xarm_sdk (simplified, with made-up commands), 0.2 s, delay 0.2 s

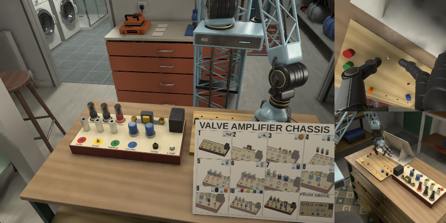R 664 277 67, 4 -4 -100, 63 -77 6, 46, tips 0 -36 176, 30 123 159, 0 34 178, -30 125 157. Base. Camera 1362 160 708, -74 -29 -61, -33 94 -5
arm.set_servo_cartesian([663.6, 277.2, 67.1, 176.7, -0.2, 39.5])
arm.set_gripper_position(259)
arm.move_thumb(0.0, -36.1, 175.8)
arm.move_index(30.3, 122.9, 158.7)
arm.move_middle(0.0, 33.5, 178.4)
arm.move_ring(-30.3, 124.9, 156.7)
base.move(0.0, 0.0, 0.0)

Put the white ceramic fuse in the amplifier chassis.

arm.set_servo_cartesian([661.8, 281.0, 67.1, 176.6, -0.1, 39.6])
arm.set_gripper_position(258)
arm.move_thumb(0.0, -36.3, 175.7)
arm.move_index(30.3, 125.3, 156.3)
arm.move_middle(0.0, 33.4, 178.5)
arm.move_ring(-30.3, 124.7, 156.9)
base.move(-0.2, 0.0, 0.0)
